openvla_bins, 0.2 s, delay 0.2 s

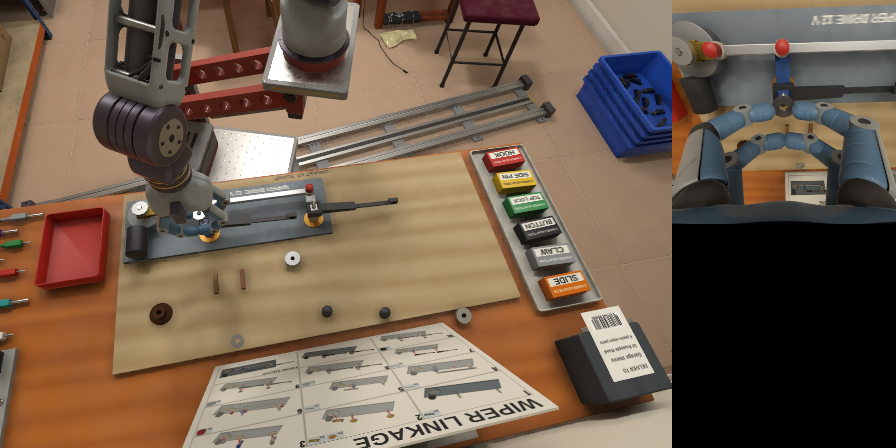R -244 0 668, -5 46 89, 98 -14 13, 16, tips 19 -16 131, 18 16 131, -18 6 129, -18 -6 129. Base. Camera 1508, 5 -45 -89

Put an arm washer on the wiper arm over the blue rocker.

128 130 131 128 128 128 3 128 128 128 128 128 128 128 128 128 128 128 128 128 128 128
